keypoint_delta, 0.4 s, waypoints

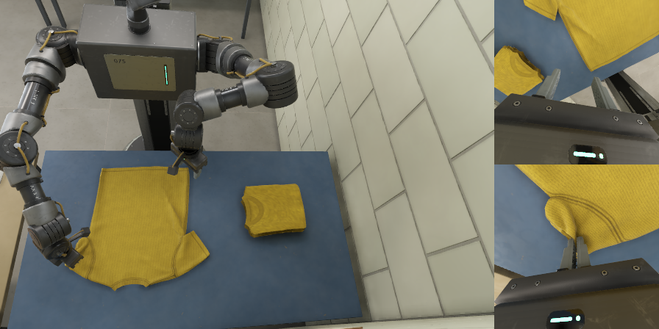R -419 1253 235, 0 100 -1, 82 0 -57, 4. L -40 993 482, 0 100 0, -75 0 66, 60. Base. Camera 2075, 13 88 45, 99 -15 0

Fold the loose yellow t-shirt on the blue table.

R520471503495500493506499494 L500500500 B500500500
